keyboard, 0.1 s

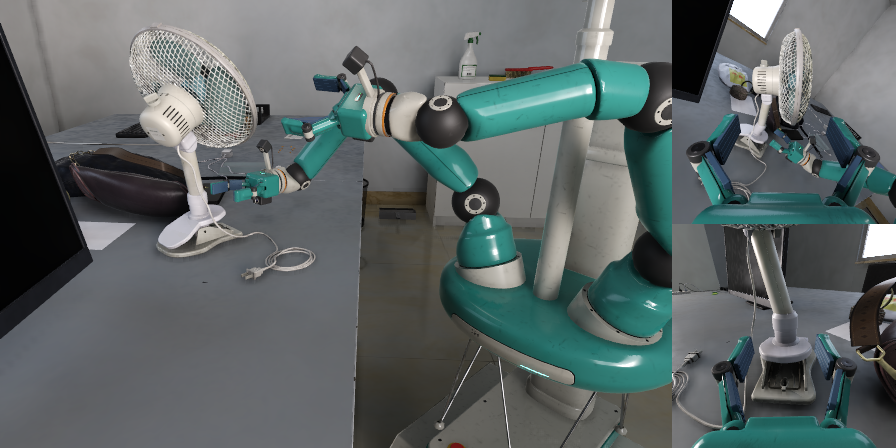R -248 335 1007, -63 -8 -77, -77 0 64, 72. L -58 107 772, -88 -5 48, 43 -52 74, 96. Camera 429, 0 38 93, 100 0 0

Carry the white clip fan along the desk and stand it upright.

R> a10 s12
